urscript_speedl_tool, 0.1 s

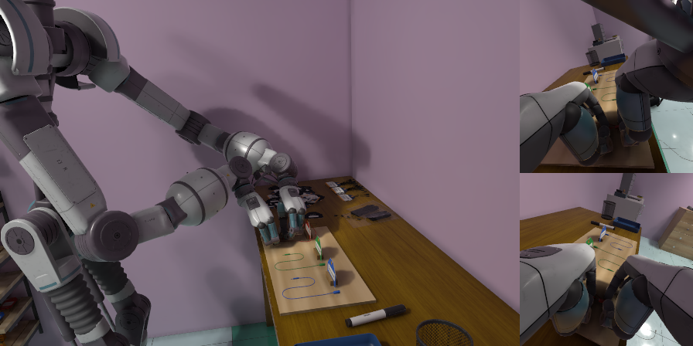R 3 528 1014, 30 95 9, 17 4 -99, 0, tips 24 47 133, 28 67 136, 9 54 88. L 42 526 1025, -20 94 -27, -44 16 89, 0, tips 24 -49 133, 28 -65 136, 9 -55 82. Base. Camera 535, -2 28 96, 100 8 0

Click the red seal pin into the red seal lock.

speedl(in_tool([0.000, 0.000, 0.000, 0.00, 0.00, 0.00]), a=5) # right
rq_move(255) # right
set_thumb([0.000, 0.000, 0.000]) # right
set_index([0.000, 0.000, 0.000]) # right
set_middle([0.000, 0.000, 0.000]) # right
speedl(in_tool([0.000, 0.000, 0.000, 0.00, 0.00, 0.00]), a=5) # left
rq_move(255) # left
set_thumb([0.001, -0.012, -0.010]) # left
set_index([0.004, 0.019, -0.010]) # left
set_middle([0.000, 0.002, -0.017]) # left
set_base([0.000, 0.000, 0.00])
